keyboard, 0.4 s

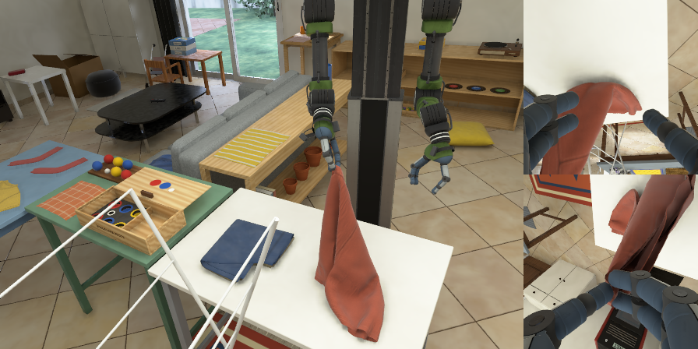R 162 629 1048, 15 81 -57, 37 49 79, 0, tips 0 -6 141, 12 7 144, -12 7 145. L 479 769 1113, -39 88 -27, 58 0 -82, 60, tips 0 39 145, 12 -38 146, -12 -38 146. Base. Camera 1852, -5 52 85, 100 9 0

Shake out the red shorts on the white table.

R> d6 f28 w24 i3 e1
